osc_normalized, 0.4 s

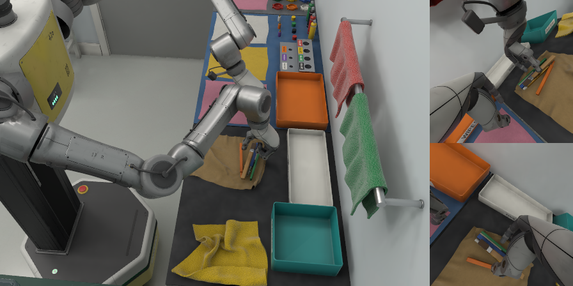R 671 39 46, -42 6 -91, 90 -14 -42, 31, tips 13 18 134, 16 83 135, 7 47 80, -11 43 71. L 650 184 78, 0 -1 -100, -91 42 0, 16, tips 15 -28 134, 16 -74 136, 7 -47 80, -11 -43 71. Base. Camera 608 -766 1036, -5 64 -77, 100 7 0

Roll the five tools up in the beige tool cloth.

[-0.046, 0.004, -0.057, -0.002, 0.005, 0.033, 0.40, 0.000, 0.000, 0.000, 0.000, 0.000, 0.000, 0.000, 0.000, 0.000, 0.000, 0.000, 0.000, 0.000, 0.000, 0.000, 0.000, 0.000, 0.000, 0.69, 0.000, 0.000, 0.000, 0.000, 0.000, 0.000, 0.000, 0.000, 0.000, 0.000, 0.000, 0.000, 0.000, 0.000, 0.000]
